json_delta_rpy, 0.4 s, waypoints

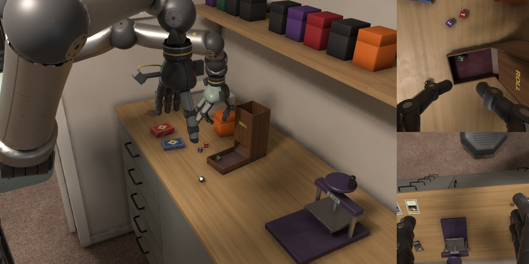R 399 -264 1324, 0 0 -100, 0 100 0, 126, tips 0 -75 145, 23 74 147, 0 74 147, -23 74 147. L 706 114 1072, 7 4 -100, 99 -10 6, 31, tips 0 27 144, 23 -101 131, 0 -22 146, -23 -103 129. Camera 112 -949 1724, 38 78 -50, 90 -44 0

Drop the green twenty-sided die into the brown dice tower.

{"right": {"position": {"x": 0.1, "y": -0.3, "z": 0.0}, "rotation": {"roll": -0.1, "pitch": 0.0, "yaw": 0.0}, "index": {"index_x": 0.0, "index_y": -0.1, "index_z": 0.0}}, "left": {"position": {"x": 7.5, "y": 1.1, "z": -15.3}, "rotation": {"roll": -2.5, "pitch": 3.1, "yaw": 14.8}, "grip": 0.26, "thumb": {"thumb_x": 0.0, "thumb_y": -0.1, "thumb_z": 0.1}, "index": {"index_x": 0.0, "index_y": -1.6, "index_z": -1.5}, "middle": {"middle_x": 0.0, "middle_y": -2.1, "middle_z": 0.1}, "ring": {"ring_x": 0.0, "ring_y": -0.8, "ring_z": -1.0}}}
